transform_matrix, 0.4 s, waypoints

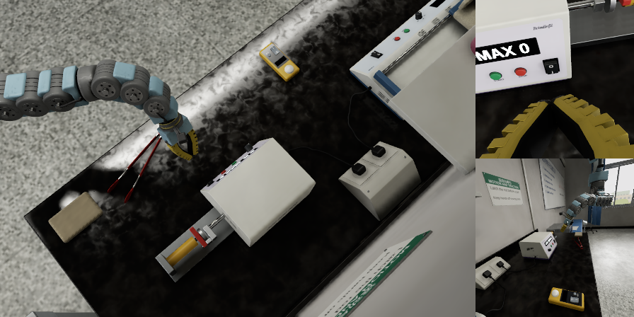R 701 -344 977, -1 -53 -85, -99 -9 7, 0. Base. Camera 512 -766 2284, 21 23 -95, 76 -65 1
matrix: 0.113 -0.994 -0.014 0.701 -0.841 -0.088 -0.534 -0.344 0.530 0.072 -0.845 0.977; gripper: 0.000
base: 0.000 0.000 0.000

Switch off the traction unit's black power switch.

matrix: 0.001 -1.000 -0.002 0.694 -0.818 0.001 -0.575 -0.373 0.575 0.002 -0.818 0.960
